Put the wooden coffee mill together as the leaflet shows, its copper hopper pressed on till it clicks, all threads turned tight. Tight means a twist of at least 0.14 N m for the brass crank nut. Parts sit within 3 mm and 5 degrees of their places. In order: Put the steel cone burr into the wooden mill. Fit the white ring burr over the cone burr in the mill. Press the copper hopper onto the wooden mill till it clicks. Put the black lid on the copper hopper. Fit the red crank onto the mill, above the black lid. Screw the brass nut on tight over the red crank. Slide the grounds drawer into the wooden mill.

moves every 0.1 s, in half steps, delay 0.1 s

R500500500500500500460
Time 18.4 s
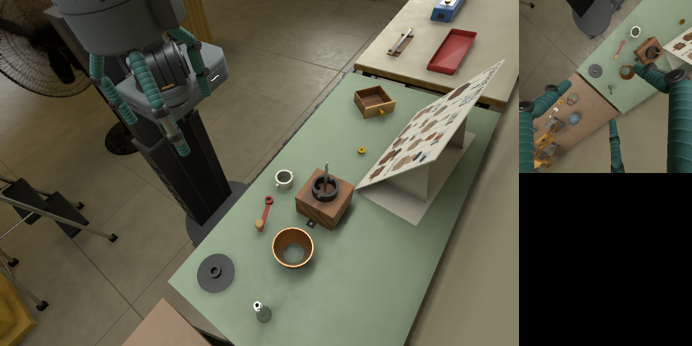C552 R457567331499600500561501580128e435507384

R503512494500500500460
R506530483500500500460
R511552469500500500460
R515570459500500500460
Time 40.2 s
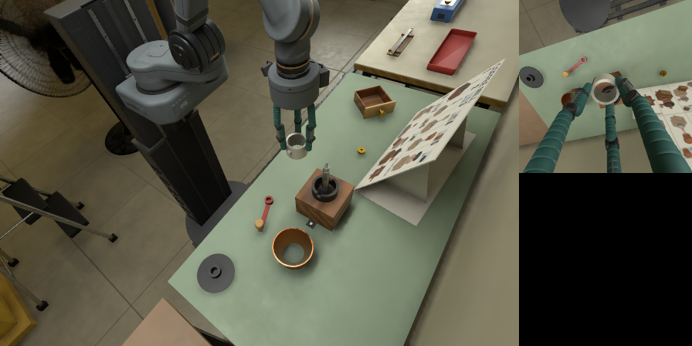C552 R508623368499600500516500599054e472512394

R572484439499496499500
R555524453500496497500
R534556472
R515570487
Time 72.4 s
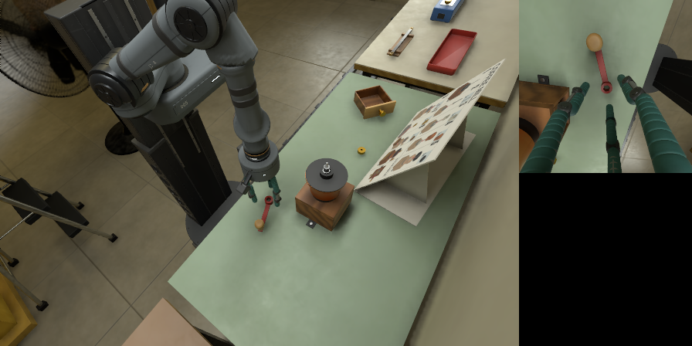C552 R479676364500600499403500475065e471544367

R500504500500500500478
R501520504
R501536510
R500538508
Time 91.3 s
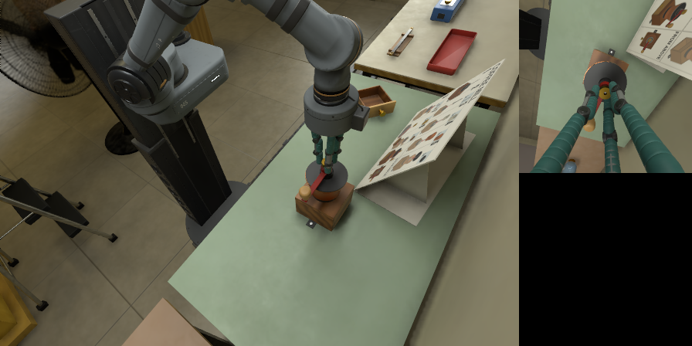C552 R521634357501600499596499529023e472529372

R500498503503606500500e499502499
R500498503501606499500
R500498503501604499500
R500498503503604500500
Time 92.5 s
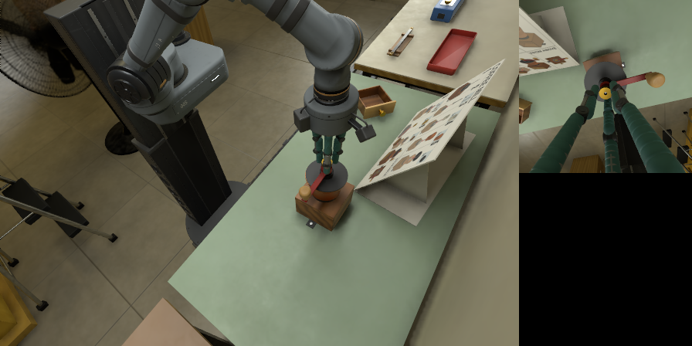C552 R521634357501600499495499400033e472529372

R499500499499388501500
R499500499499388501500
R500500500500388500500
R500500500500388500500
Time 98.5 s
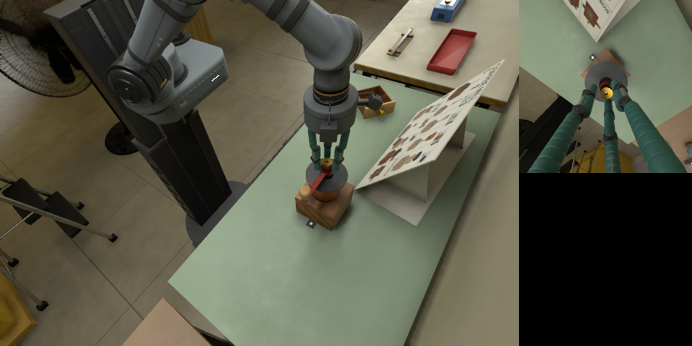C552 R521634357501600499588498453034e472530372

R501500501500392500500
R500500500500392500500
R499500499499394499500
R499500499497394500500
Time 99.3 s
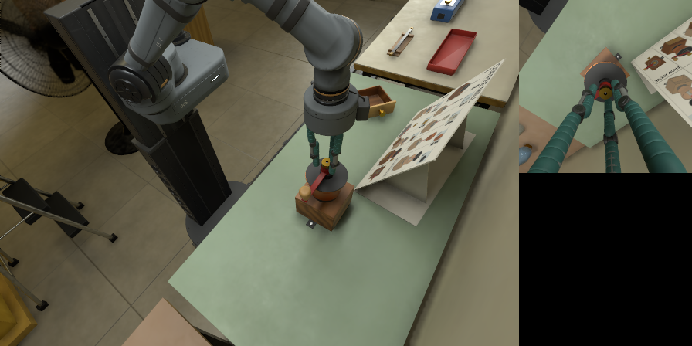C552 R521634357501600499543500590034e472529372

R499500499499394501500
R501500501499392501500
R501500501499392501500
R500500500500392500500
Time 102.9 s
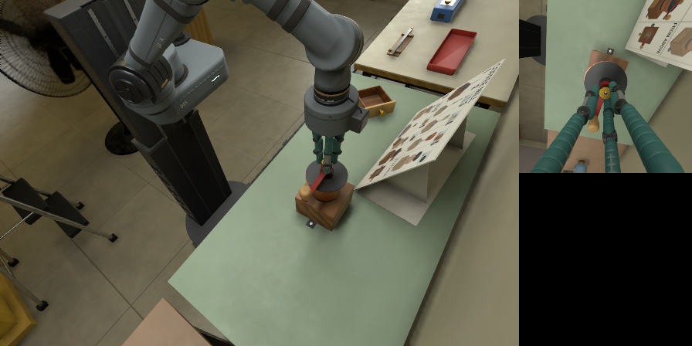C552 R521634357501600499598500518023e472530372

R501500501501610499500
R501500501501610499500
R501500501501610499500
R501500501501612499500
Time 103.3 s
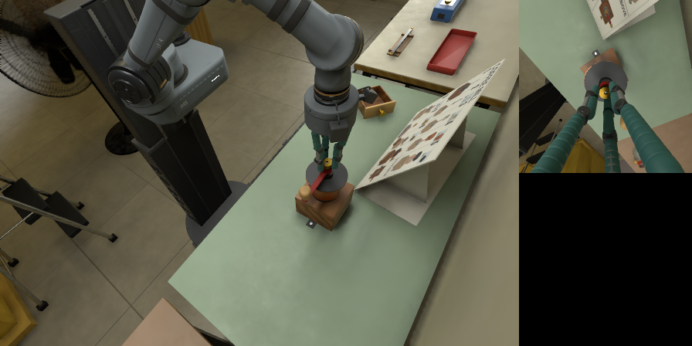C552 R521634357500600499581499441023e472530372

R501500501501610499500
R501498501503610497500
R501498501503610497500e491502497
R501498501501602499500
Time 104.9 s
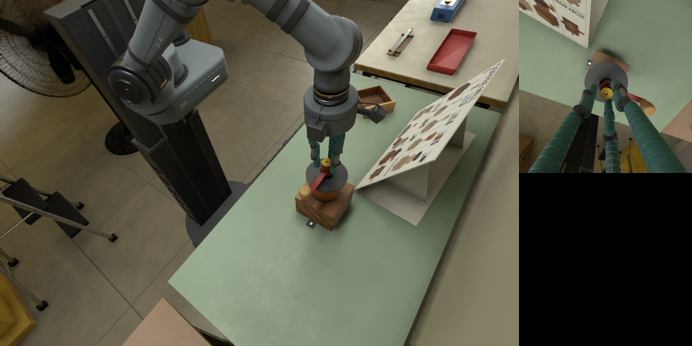C552 R521634357502600499565499424033e472529372

R500502500499390501500
R501500501500390500500e496506499
R501500501500390500500
R499500499499390499500
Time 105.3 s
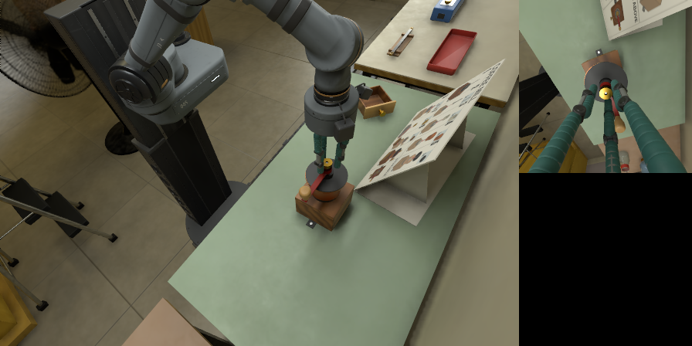C552 R522634357501600499600499495033e472530372

R500500500499388499500
R500500500499388501500
R500500500499390501500
R500500500499390501500
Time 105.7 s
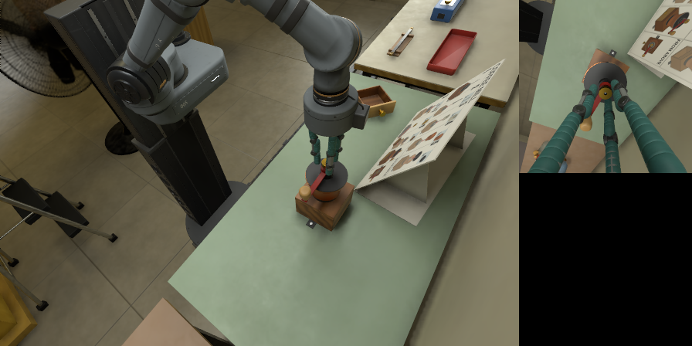C552 R521634357501600499571500571033e472530372

R500500500500390500500
R500500500500390500500
R500500500497390500500
R500500500497390500500
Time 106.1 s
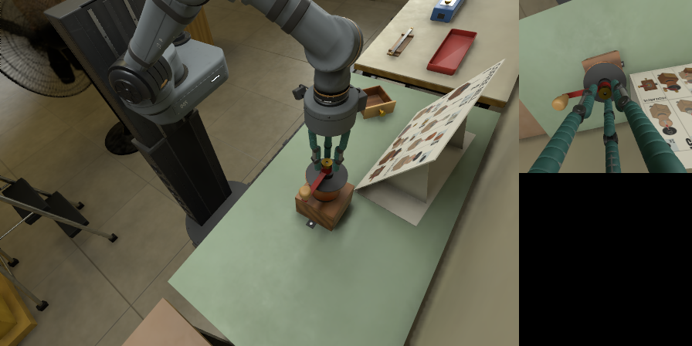C552 R521634357501600499497501600033e472529372

R500500500499388501500
R500500500499404501483
R500500500500478500500e496506499
R500500500500558500500
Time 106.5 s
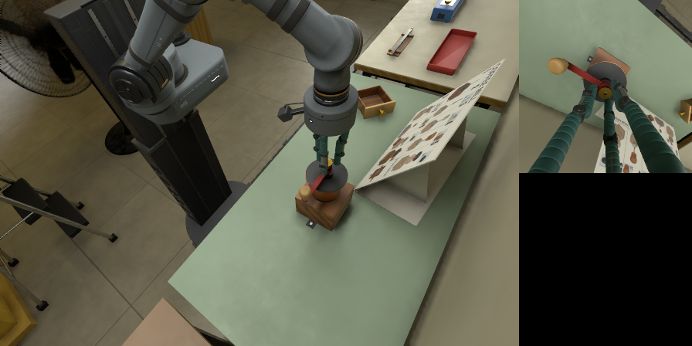C552 R521634357501600499433502574029e472530372

R500500500503598500500
R499500501503606500500
R499500501501604499500
R499500501501604499500
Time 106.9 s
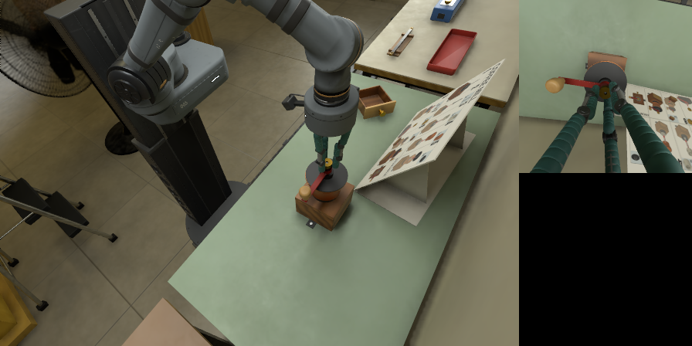C552 R521635357501600499496501600023e472530372

R499500501503604500504
R500500503503604500500
R500500503503604500500e496504499
R500500503501604499500
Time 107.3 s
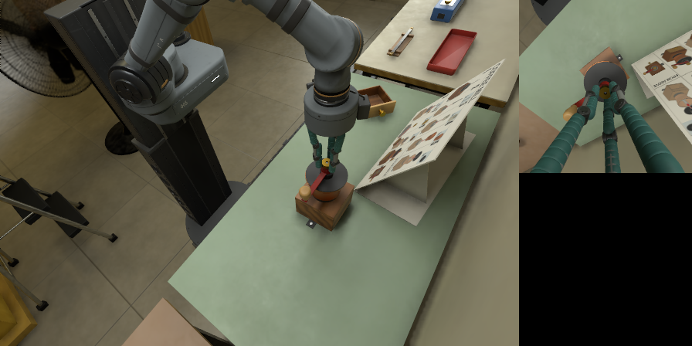C552 R521635357501600499567500575023e472530372

R500500503501604499500
R500500503503604500500
R500498503503604500500
R500498503501604499500
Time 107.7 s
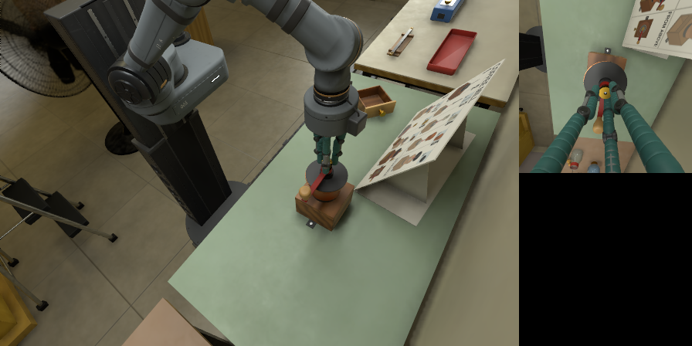C552 R521635357501600499600499506023e472530372

R500498503501602499500
R501498501501602499500e499502499
R501498501501604499500
R501498501501604499500
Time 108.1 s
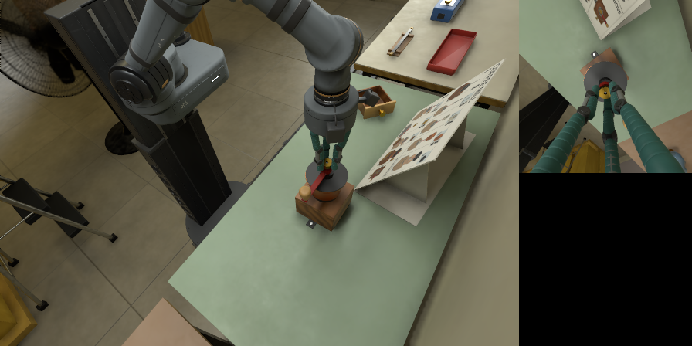C552 R521635357501600499576499435023e472530372

R501498501501604499500
R501498501501600499500
R500500500500466500500
hold
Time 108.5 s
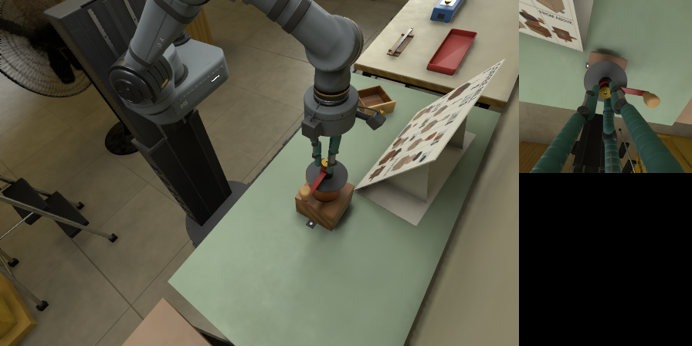C552 R521635357501600499523499403024e472529372

hold
R500500500
hold
R500500500500502500500
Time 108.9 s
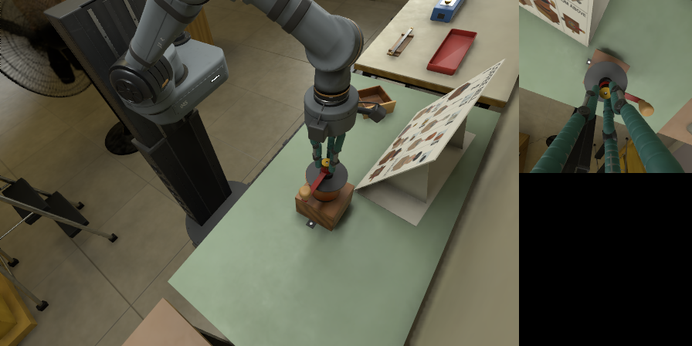C552 R521635357501600499551499414023e472529372

R500500500500510500500
R500500500500518500500
R500500500500520500500
R500500500500516500500
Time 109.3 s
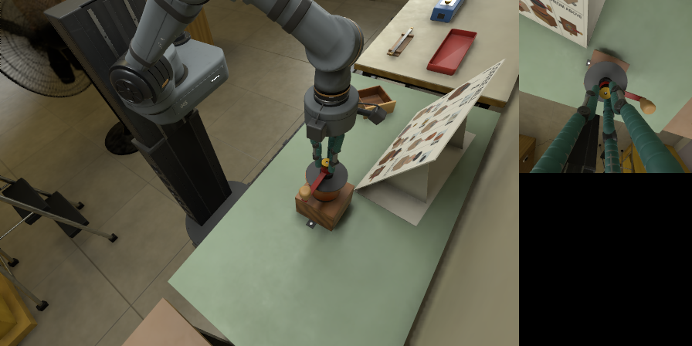C552 R521635357501600499543499410023e473529372

hold
R500500500500504500500
hold
hold
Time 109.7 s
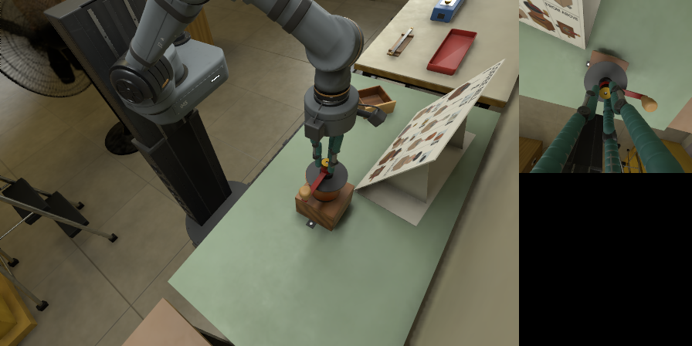C552 R521635357501600499540499408023e473529372

hold
hold
R500502500
hold
hold
R500502500500502500516
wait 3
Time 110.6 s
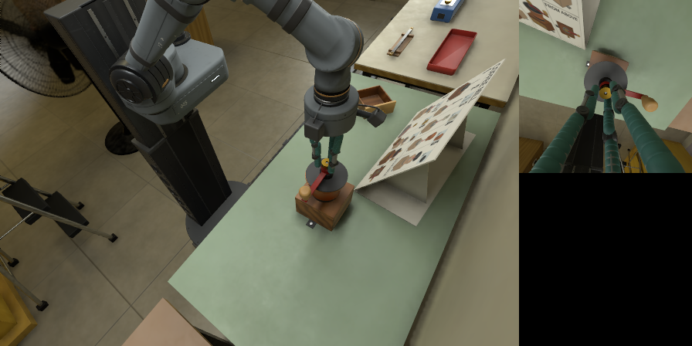C552 R521635357501600499539499408033e473529372

hold
hold
R500492500
R500476500
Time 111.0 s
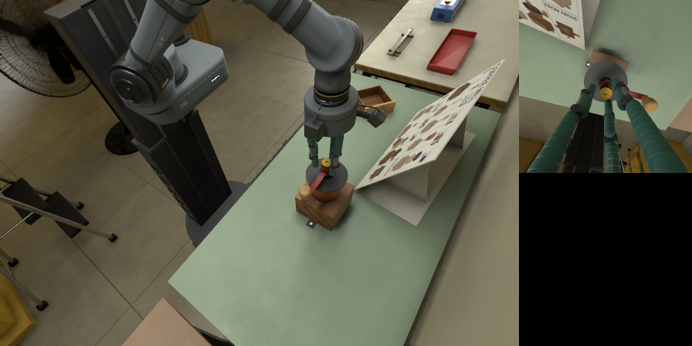C552 R521635357501600499539499408039e472529372

R500464500
R500464500
R500472500
hold
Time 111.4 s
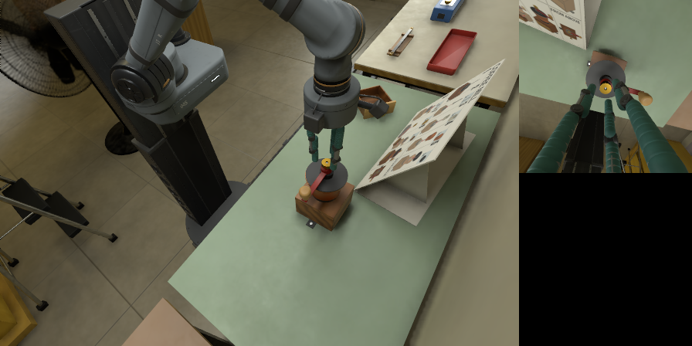C552 R521628357501600499539499408039e470526373

hold
hold
B500502501
B500510505
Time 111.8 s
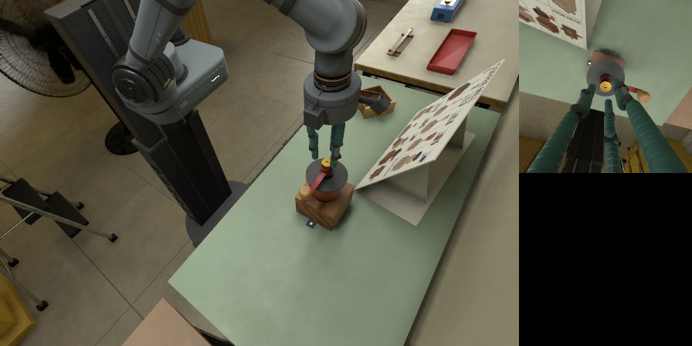C552 R521627357501600499539499408039e470526373

B500522512
B500534519
B501545524
B502554528
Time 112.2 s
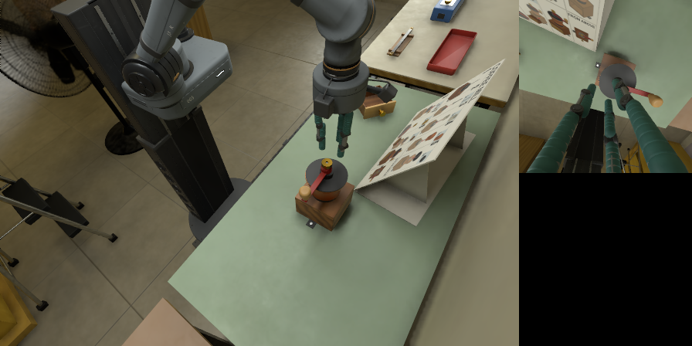C552 R531627370501600499542499409039e481526387

B502560532
B504563534
B507564535
B508563534
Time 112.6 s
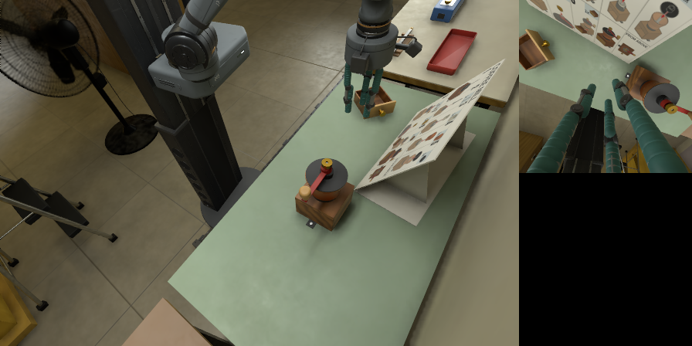C552 R553627404501600499551499414039e503526416

B508559532
B509553529
B509545525
B508535520
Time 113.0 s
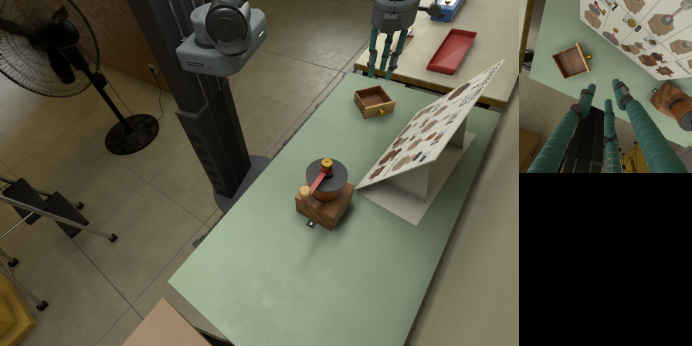C552 R573627437501600499559499419039e522526442

B506524513
B503512507
hold
hold
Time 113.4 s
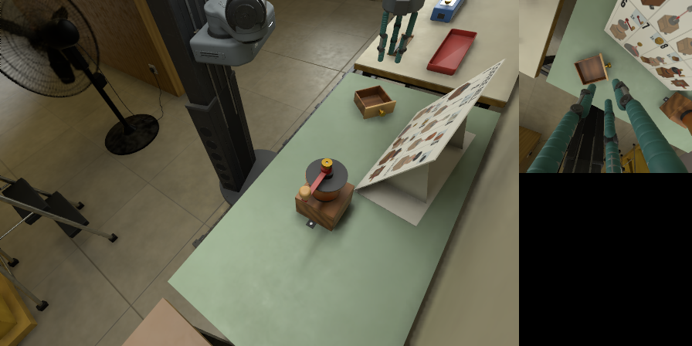C552 R581627449501600499562499421039e527526450

hold
hold
hold
hold
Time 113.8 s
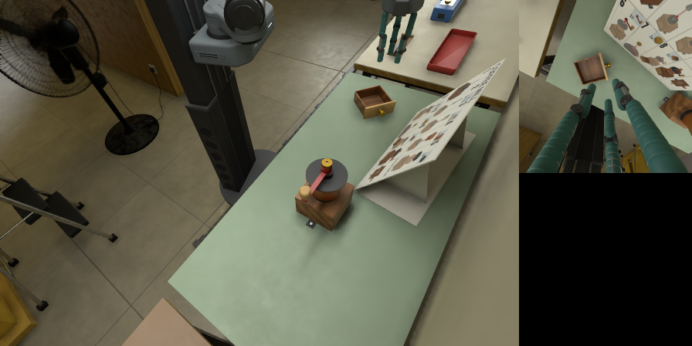C552 R580627448501600499562499421039e527526450

hold
hold
hold
R504520502500506500486
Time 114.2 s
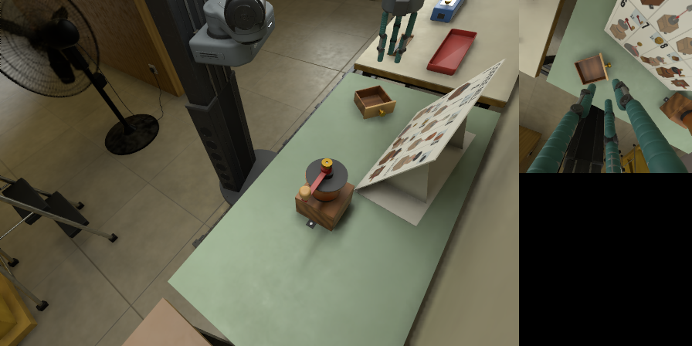C552 R580627448501600499562499421039e527526450

R508544502500512500500
R512570505500520500500
R515586505500530500500
R517594506500536500500
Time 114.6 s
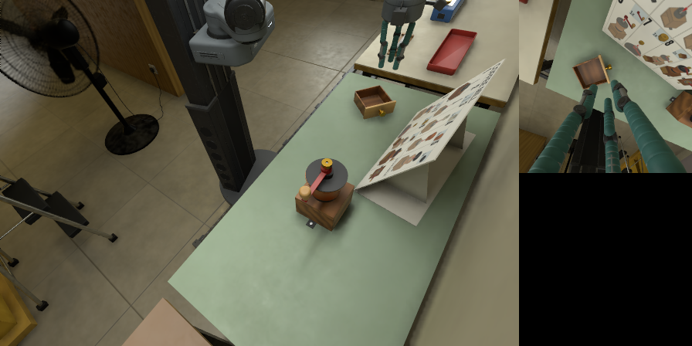C552 R582638449500600499552499415025e534533450

R519596505500538500500
R519594505502536499500
R516586504502532499500
R512568505501522497500
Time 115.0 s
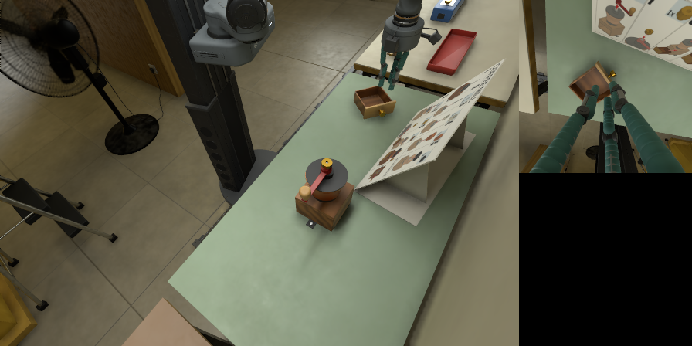C552 R586659450499600500528500404025e544546451

R508546502499514498500
R505522501
hold
R500500500
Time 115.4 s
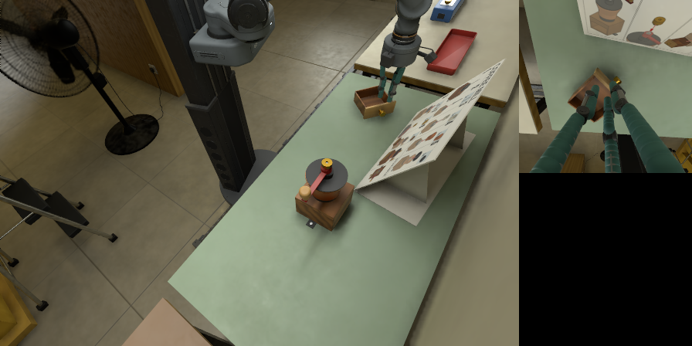C552 R587667450499600500519500402025e546551451

hold
R500502500
R498516501
R498530501502498499500
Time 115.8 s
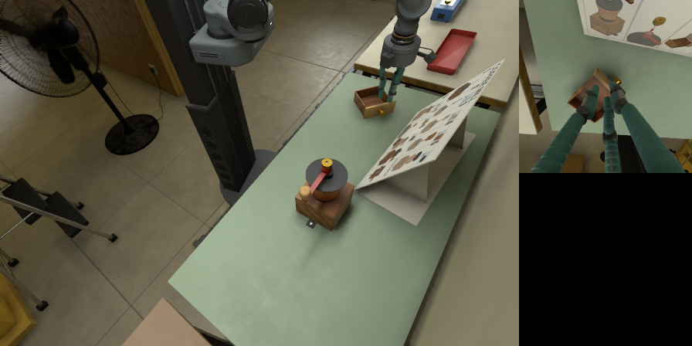C552 R587668450500600500519500402025e547551451

R498542501
R500546500
R501538502e504530500
R501524502e502526499
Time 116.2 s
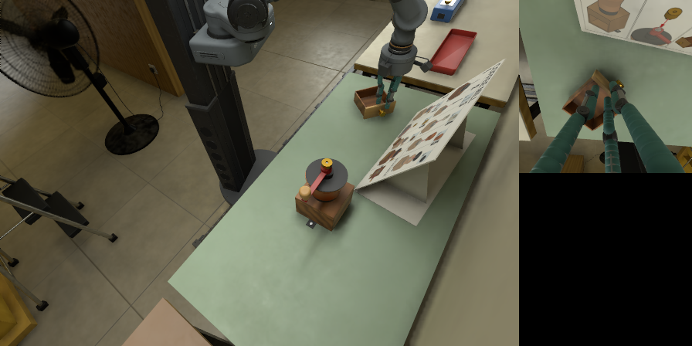C552 R587677451500600500520500402025e549558451

R498514501
R499504498
hold
R500500500500500500474
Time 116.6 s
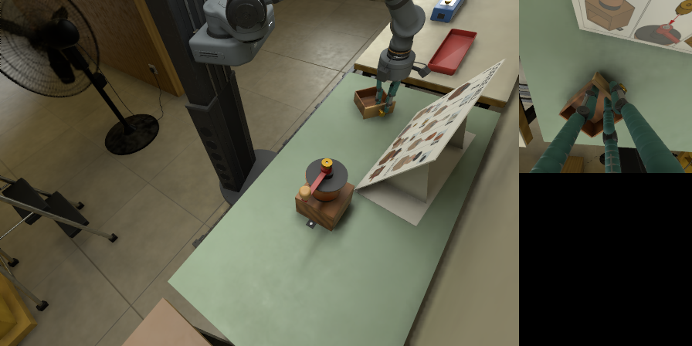C552 R587679451500600500520500402025e549559451

hold
R500500500
hold
hold
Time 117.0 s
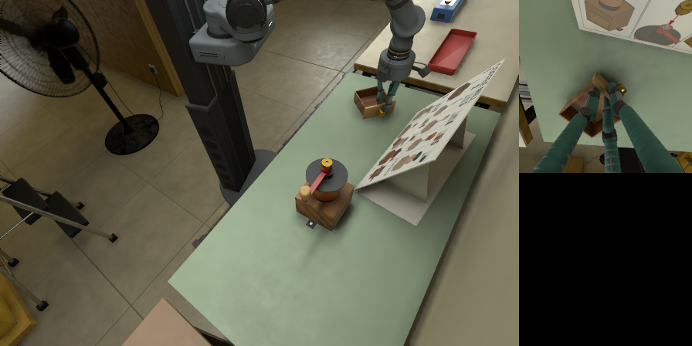C552 R587679451500600500520500402016e549560451

hold
hold
hold
hold
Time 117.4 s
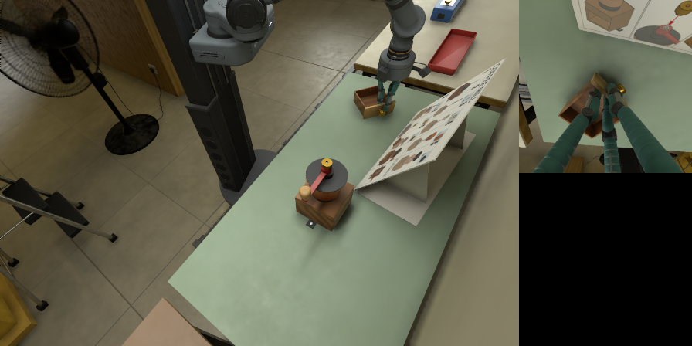C552 R587679451500600500520500402014e549560451

hold
R500482500
R497462499500496500500
R485438495500478500500
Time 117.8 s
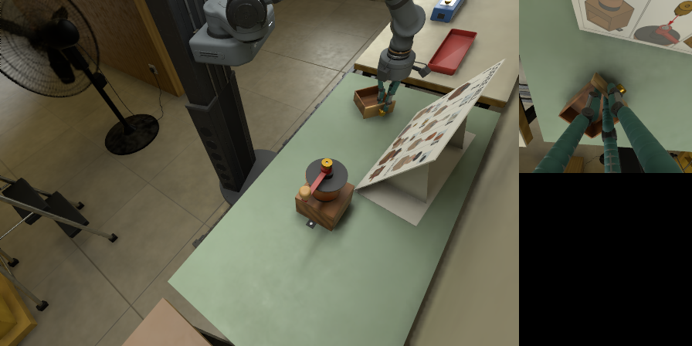C552 R587677451501600500520500402014e547556451

R470422487500458500500
R447424475500442500500
R424440465501432502500
R411460459501426502500
